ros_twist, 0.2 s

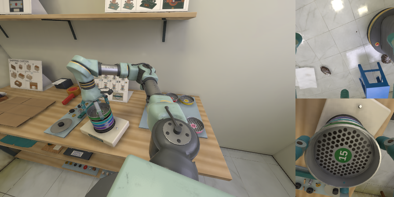R 445 -363 176, 0 0 -100, 9 100 0, 113, tips 0 -68 147, 56 30 147, -55 31 147. L 281 518 214, 0 1 -100, 30 -95 -1, 142, tips 0 82 147, 71 -41 147, -71 -41 147. Base. Head -70 37. Camera 54 -82 552, 27 -75 -60, -94 -34 0

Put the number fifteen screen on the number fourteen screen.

right_twist: {linear: {x: -0.005, y: 0.002, z: -0.038}, angular: {x: 0.00, y: 0.00, z: 0.00}}
right_gripper: {position: 0.098}
right_thumb: {thumb_x: 0.000, thumb_y: 0.000, thumb_z: 0.000}
right_index: {index_x: 0.000, index_y: 0.000, index_z: 0.000}
right_middle: {middle_x: 0.000, middle_y: 0.000, middle_z: 0.000}
left_twist: {linear: {x: 0.000, y: 0.000, z: 0.000}, angular: {x: 0.00, y: 0.00, z: 0.00}}
left_gripper: {position: 0.142}
left_thumb: {thumb_x: 0.000, thumb_y: 0.000, thumb_z: 0.000}
left_index: {index_x: 0.000, index_y: 0.000, index_z: 0.000}
left_middle: {middle_x: 0.000, middle_y: 0.000, middle_z: 0.000}
cmd_vel: {linear: {x: 0.000, y: 0.000}, angular: {z: 0.00}}
head: {pan: 0.00, tilt: 0.00}
